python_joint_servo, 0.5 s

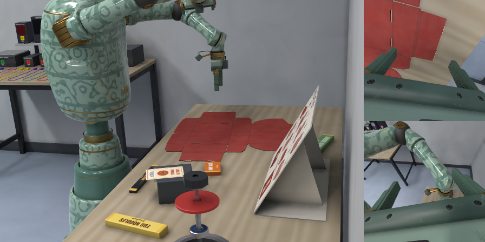R joints 118 10 -103 82 -24 44 -79, 434 177 489, -19 89 -42, 97 24 7, 110. L joints 95 47 -113 93 112 -75 67, 490 269 139, 0 -7 -100, -2 100 -7, 110. Torso joints 375. Base. Camera 831 -1851 686, -23 92 -31, 97 22 -7
right.servo_j([2.060, 0.168, -1.790, 1.427, -0.416, 0.772, -1.383])
right.gripper.move(0.110)
left.servo_j([1.654, 0.828, -1.970, 1.623, 1.961, -1.308, 1.166])
left.gripper.move(0.110)
torso.move(0.375)
base.move(0.000, 0.000, 0.000)

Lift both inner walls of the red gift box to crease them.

right.servo_j([1.938, 0.267, -1.781, 1.519, 0.330, 0.040, -0.624])
left.servo_j([1.646, 0.824, -1.971, 1.615, 1.957, -1.302, 1.161])
torso.move(0.378)
